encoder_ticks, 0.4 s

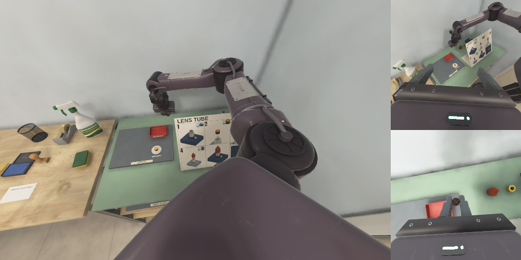R joints 88 50 -103 77 -67 -25 -17, 613 -403 154, 32 -34 -89, -73 -68 0, 19. L joints 107 58 -67 99 -70 43 -109, 488 109 564, 12 -81 -57, -99 -9 -7, 110. Torso joints 840. Base. Head -50 51. Camera 106 -59 706, 40 -49 -77, -77 -64 0
3048,2615,870,2925,1284,1766,1856,19,3266,2707,1284,3177,1246,2540,806,110,840,0,0,2048,1478,2623

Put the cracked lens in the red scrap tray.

2989,2467,872,2798,1328,1760,1859,13,3266,2707,1285,3179,1247,2539,808,110,840,0,0,2048,1478,2623
